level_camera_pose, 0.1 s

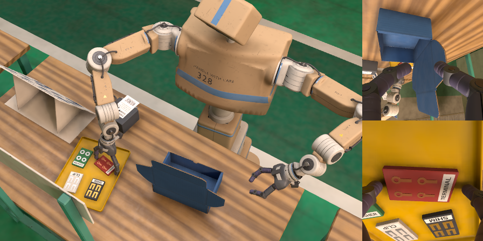R -319 1463 818, -17 97 -19, 77 0 -64, 105, tips 0 -61 146, 0 61 147. L 259 1265 620, -71 71 5, -7 -1 -100, 29, tips 0 23 146, 0 -22 146. Base. Camera 2333, 0 81 58, 100 0 0
R420866454483597481577500436105t500500500i500500500 L565816405429571505493499400029t500500500i500500500 B500500500

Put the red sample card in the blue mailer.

R420866455483597481577500436105 Lt500501500i500501500
